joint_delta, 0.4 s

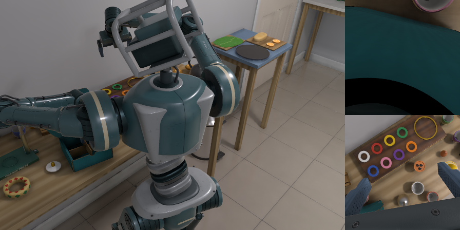R joints 113 8 -88 84 -98 98 -106, 517 5 375, 49 -14 -86, -5 -99 13, 110. L joints 86 56 -108 121 76 -74 74, 364 219 64, 0 1 -100, 10 -99 -1, 2. Torso joints 409. Base. Camera -726 375 980, 71 -38 -59, -45 -89 4

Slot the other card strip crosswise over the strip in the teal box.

R501499501498501501498500 L492487468483478534506498 T498 B500500500
